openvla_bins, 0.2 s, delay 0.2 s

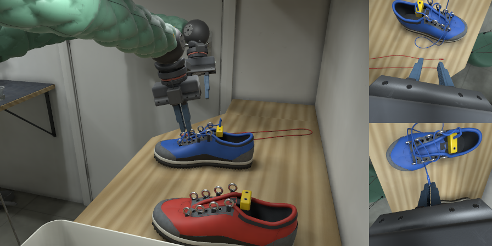R 3 8 817, 22 90 38, 97 -16 -18, 4. L 49 -88 1038, 5 99 -9, -99 7 16, 36. Base. Camera 467, -1 -92 -38

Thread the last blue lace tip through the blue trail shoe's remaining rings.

135 107 155 128 130 122 0 129 128 129 127 128 128 33 128 128 128
